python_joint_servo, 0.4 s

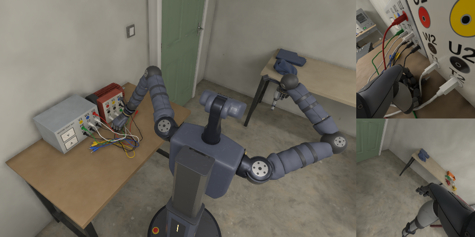R joints 119 47 -78 106 -94 97 -122, 505 -186 397, 0 0 -100, 100 0 0, 96, tips 15 -12 123, 21 106 124, 4 106 125, -13 107 122, -28 104 102. L joints 122 40 135 98 -44 27 -27, 180 681 -4, 6 20 -98, 96 -28 0, 6, tips 18 -32 106, 18 -62 108, 7 -44 74, -10 -41 66, -21 -39 59. Torso joints 657. Base. Camera -583 -149 1107, 66 32 -68, 49 -87 7
right.servo_j([2.069, 0.816, -1.366, 1.845, -1.642, 1.691, -2.127])
right.gripper.move(0.096)
right.move_thumb(0.015, -0.012, 0.123)
right.move_index(0.021, 0.106, 0.124)
right.move_middle(0.004, 0.106, 0.125)
right.move_ring(-0.013, 0.107, 0.122)
right.move_little(-0.028, 0.104, 0.102)
left.servo_j([2.136, 0.704, 2.360, 1.716, -0.761, 0.469, -0.463])
left.gripper.move(0.006)
left.move_thumb(0.018, -0.032, 0.106)
left.move_index(0.018, -0.062, 0.108)
left.move_middle(0.007, -0.044, 0.074)
left.move_ring(-0.010, -0.041, 0.066)
left.move_little(-0.021, -0.039, 0.059)
torso.move(0.657)
base.move(0.000, 0.000, 0.000)

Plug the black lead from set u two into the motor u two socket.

right.servo_j([2.069, 0.813, -1.366, 1.843, -1.642, 1.691, -2.127])
left.servo_j([2.125, 0.706, 2.368, 1.709, -0.761, 0.470, -0.461])
left.gripper.move(0.000)
left.move_thumb(0.017, -0.036, 0.106)
left.move_index(0.018, -0.057, 0.108)
left.move_middle(0.006, -0.044, 0.074)
left.move_little(-0.022, -0.039, 0.059)
